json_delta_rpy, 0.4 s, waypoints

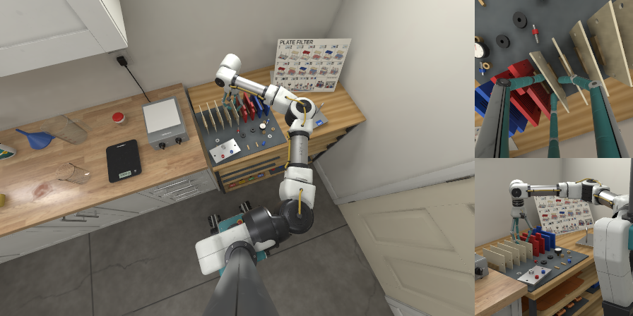R 699 -244 93, 0 -2 -100, 88 48 -1, 37, tips 0 -29 200, 15 9 200, -25 15 200. Base. Camera 74 -28 972, 33 -13 -93, -36 -93 0

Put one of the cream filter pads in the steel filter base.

{"arm": {"position": {"x": 0.1, "y": 2.3, "z": -3.1}, "rotation": {"roll": 0.1, "pitch": -0.1, "yaw": 0.0}, "index": {"index_x": 0.0, "index_y": -0.1, "index_z": 0.0}, "middle": {"middle_x": -0.1, "middle_y": 0.1, "middle_z": 0.0}}, "base": {"forward": 0.1, "left": 0.1, "turn_left": 0.0}}
